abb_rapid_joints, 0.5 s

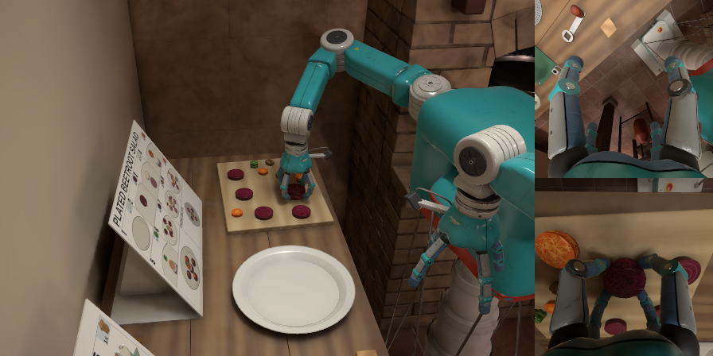R joints 77 85 -87 124 89 -69 17, 373 -346 36, -1 0 -100, 78 62 0, 54, tips 0 -33 123, 35 0 123, 0 34 124, -33 0 123. L joints 105 87 -65 131 -55 98 -19, 299 274 277, 0 0 -100, 0 -100 0, 126, tips 0 73 123, 73 0 123, 0 -73 123, -73 0 123. Torso joints 376. Base. Camera 729 781 835, -20 -82 -54, -97 24 0
T_ROB_R: MoveAbsJ [77.3,84.7,-87.2,123.9,88.8,-69.5,17.0], vmax, fine, tool0;
T_ROB_R: g_MoveTo 53.6;
T_ROB_R: Set_thumb [0.0,-33.4,123.4];
T_ROB_R: Set_index [34.6,0.0,123.1];
T_ROB_R: Set_middle [0.0,33.6,123.6];
T_ROB_R: Set_ring [-33.0,0.0,123.4];
T_ROB_L: MoveAbsJ [104.6,87.3,-64.6,131.1,-54.9,97.6,-19.3], vmax, fine, tool0;
T_ROB_L: g_MoveTo 126.1;
T_ROB_L: Set_thumb [0.0,72.7,123.1];
T_ROB_L: Set_index [72.8,0.0,123.1];
T_ROB_L: Set_middle [0.0,-72.8,123.1];
T_ROB_L: Set_ring [-72.8,0.0,123.1];
Set_torso [376.1];
Set_base [0.0,0.0,0.0];

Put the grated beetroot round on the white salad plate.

T_ROB_R: MoveAbsJ [81.8,75.1,-84.1,122.0,91.2,-74.7,25.3], vmax, fine, tool0;
T_ROB_R: g_MoveTo 39.0;
T_ROB_R: Set_thumb [0.0,-28.8,122.1];
T_ROB_R: Set_index [29.1,0.0,121.7];
T_ROB_R: Set_middle [0.0,27.3,122.0];
T_ROB_R: Set_ring [-27.5,0.0,121.8];
Set_base [-0.2,0.0,0.0];
